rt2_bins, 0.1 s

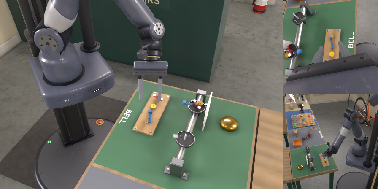R 387 218 922, 54 -33 -77, -53 -85 0, 50. Base. Camera 951 -97 1537, -65 33 -68, 47 88 -3

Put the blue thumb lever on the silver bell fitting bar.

0 128 128 127 128 128 128 185 128 128 128
